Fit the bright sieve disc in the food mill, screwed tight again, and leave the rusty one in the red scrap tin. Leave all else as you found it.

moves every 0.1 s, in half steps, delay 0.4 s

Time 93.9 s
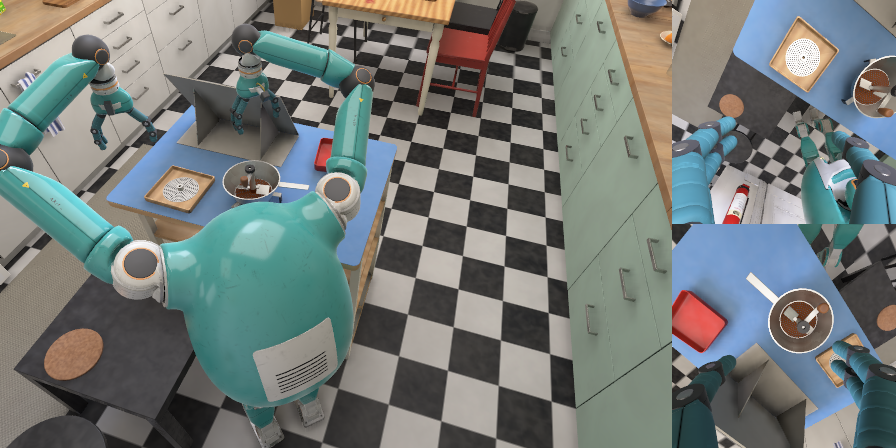C549 R450683505501600500423501436103t500439646i512559647m488559647e518649504 L372674472499600500599501516103t500561646i512441647m488441647e342641407

R552560482498460502500t500508500i500488500m500488500 L577534530500568498500t500492500i500511500m500511500
R550562482498460500500t500509500i500488500m500488500 L575536531500566498500t500491500i500512500m500512500
R550562484500462500500t500509500i500488500m500488500 L575538531502566500500t500491500i500512500m500512500
R548560485500462500500t500509500i500495500m500495500 L575538533502566500500t500491500i500505500m500505500e545518553
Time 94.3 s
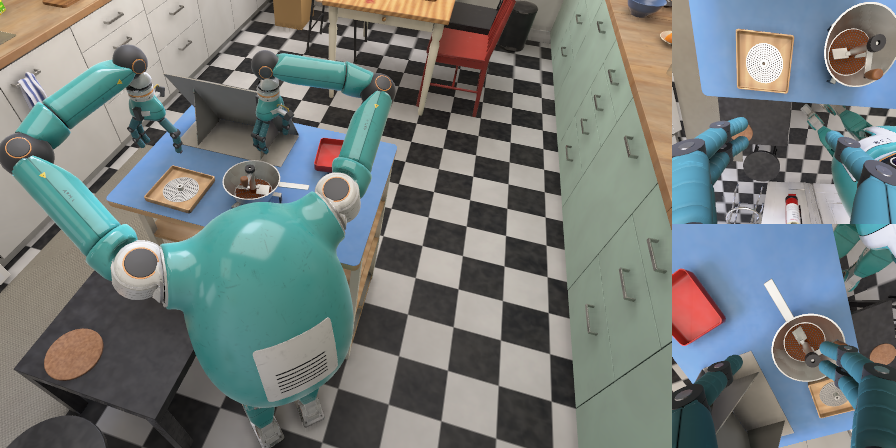C549 R461696501501600500445501416082t500446646i512545647m488545647e532653502 L389682478499600500594501467083t500554646i512454647m488454647e347643417

R546556485500464500500t500509500i500495500m500495500 L577536530500568498500t500491500i500506500m500506500e546518548
R534542487500474500500t500512500 L577536530500568498500t500489500
R523528492500484500500t500503499i500497499m500497499 L575540531500566500500t500497499i500503499m500503499
R509510496500492500500t500513497i500488497m500488497 L575534533502566500500t500486497i500512497m500512497
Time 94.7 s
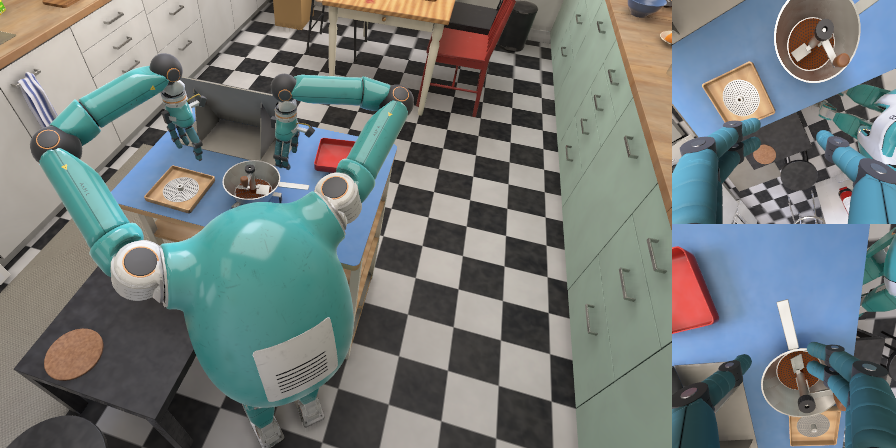C549 R472710497500600500472500404058t500457646i512532647m488532647e545659498 L405690485499600500566501425058t500543646i512468647m488468647e355647429

Rt500502500i500499500m500499500 L575536533502566498500t500497500i500501500m500501500
Rt500513498i500492499m500492499 L573536531502564498500t500488497i500507498m500507498
Rt500499501i500505501m500505501 L568532528502560500500t500501501i500495501m500495501
L550524519502546500500
